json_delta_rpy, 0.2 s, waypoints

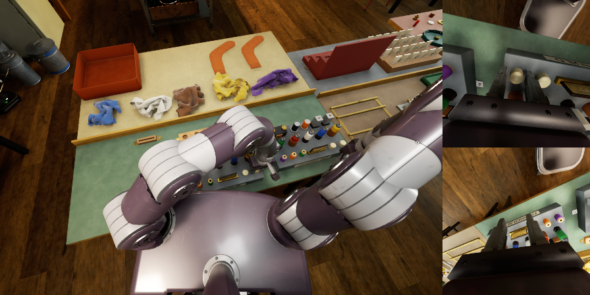R 269 -451 231, 1 -1 -100, -1 100 -1, 41. L 309 -164 78, 0 1 -100, -27 96 1, 37. Base. Head 0 62. Camera 6 -3 866, 47 0 -88, 0 -100 0

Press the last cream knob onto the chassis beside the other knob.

{"right": {"position": {"x": 0.0, "y": 0.1, "z": -0.1}, "rotation": {"roll": -0.1, "pitch": 0.0, "yaw": 0.0}}, "left": {"position": {"x": 5.9, "y": 5.0, "z": 31.1}, "rotation": {"roll": 0.1, "pitch": 0.0, "yaw": 0.0}}, "base": {"forward": 0.0, "left": -0.1, "turn_left": 0.0}, "head": {"pan": -0.1, "tilt": 0.0}}
